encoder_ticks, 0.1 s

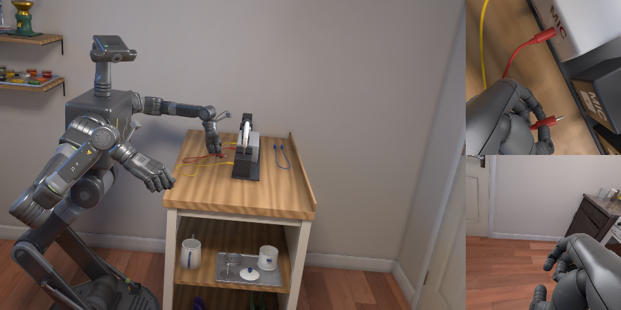R joints -18 61 63 129 74 -87 43, 341 -451 243, 33 26 -91, 88 -42 20, 11, tips 18 28 106, 18 66 108, 6 43 75, -10 40 66, -21 39 60. L joints 20 74 -18 107 78 -74 122, 442 378 48, 34 -71 -62, -7 -67 74, 1, tips 17 -35 106, 18 -56 108, 7 -46 62, -10 -43 55, -23 -42 50. Torso joints 306. Base. Camera 586 -1615 812, -4 94 -35, 99 8 9
1846,2748,2762,3517,2885,1060,2536,11,18,28,106,18,66,108,6,43,75,-10,40,66,-21,39,60,2277,2889,1838,3267,2932,1203,3436,1,17,-35,106,18,-56,108,7,-46,62,-10,-43,55,-23,-42,50,306,0,0,2048

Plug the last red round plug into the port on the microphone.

1846,2748,2762,3517,2885,1060,2536,11,18,28,106,18,66,108,6,44,75,-10,40,65,-21,39,60,2302,2870,1827,3258,2912,1181,3463,0,19,-49,99,22,-43,100,7,-46,61,-11,-43,55,-22,-42,50,306,0,0,2048
